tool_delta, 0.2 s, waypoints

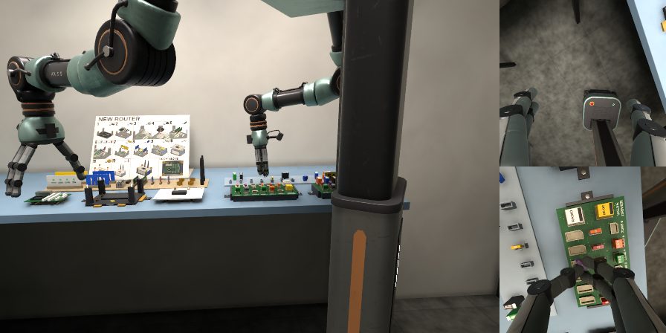R 46 251 1072, 10 99 -2, -7 -2 -100, 0, tips 0 -7 145, 12 7 147, -12 3 145. L -459 179 678, 0 100 0, 49 0 87, 126, tips 0 75 145, 12 -74 147, -12 -74 147. Base. Camera 334, 0 21 98, 100 1 0

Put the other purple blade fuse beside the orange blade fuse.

R479526498498505458500t500503499i500493497m500499500 L500500500500500500500 B500500500
